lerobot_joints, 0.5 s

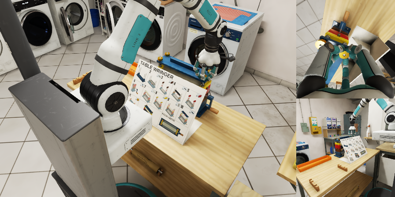R joints 8 31 99 0 49 -159, 605 -76 262, 0 0 -100, -87 49 0, 21, tips 0 -16 145, 12 -4 146, 9 12 145, -14 19 146, -23 -7 146. Torso joints 817. Base. Camera -221 -429 879, 56 50 -67, 66 -75 -1
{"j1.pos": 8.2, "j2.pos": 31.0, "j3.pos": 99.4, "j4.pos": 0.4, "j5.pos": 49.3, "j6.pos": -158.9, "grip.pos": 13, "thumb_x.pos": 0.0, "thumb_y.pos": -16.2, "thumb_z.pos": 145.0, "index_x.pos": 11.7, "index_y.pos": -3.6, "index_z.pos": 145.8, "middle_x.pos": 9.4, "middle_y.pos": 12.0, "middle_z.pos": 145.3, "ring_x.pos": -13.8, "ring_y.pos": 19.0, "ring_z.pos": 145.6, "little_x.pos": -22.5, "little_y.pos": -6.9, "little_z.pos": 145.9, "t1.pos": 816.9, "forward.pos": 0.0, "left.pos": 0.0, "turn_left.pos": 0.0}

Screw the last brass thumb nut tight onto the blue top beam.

{"j1.pos": 7.9, "j2.pos": 30.9, "j3.pos": 100.0, "j4.pos": 0.1, "j5.pos": 49.2, "j6.pos": -112.9, "grip.pos": 4, "thumb_x.pos": -1.0, "thumb_y.pos": -0.3, "thumb_z.pos": 135.1, "index_x.pos": -9.4, "index_y.pos": 4.3, "index_z.pos": 130.7, "middle_x.pos": -10.0, "middle_y.pos": -6.3, "middle_z.pos": 127.6, "ring_x.pos": 2.0, "ring_y.pos": -6.2, "ring_z.pos": 126.6, "little_x.pos": 7.3, "little_y.pos": 3.3, "little_z.pos": 125.6, "t1.pos": 816.7, "forward.pos": 0.0, "left.pos": 0.0, "turn_left.pos": 0.0}
